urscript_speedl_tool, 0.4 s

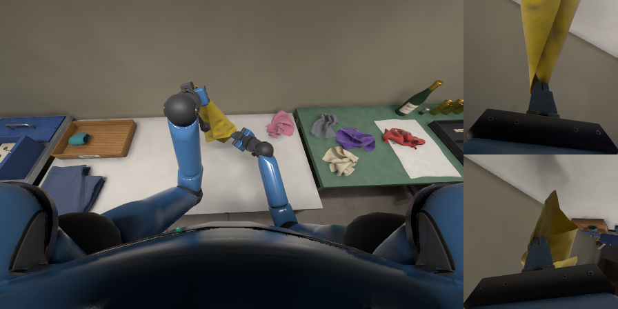R -5 615 479, -61 38 70, -58 39 -71, 2. L -124 373 468, -2 48 87, -97 21 -15, 2. Base. Head 0 60. Camera 861, 0 87 50, 100 0 0

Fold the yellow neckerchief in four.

speedl(in_tool([-0.007, -0.039, -0.024, -0.04, 0.13, -0.29]), a=5) # right
rq_move(246) # right
speedl(in_tool([0.012, 0.041, -0.007, 0.19, 0.00, 0.61]), a=5) # left
rq_move(254) # left
set_base([0.000, 0.000, 0.000])
set_head([0.00, 0.00])
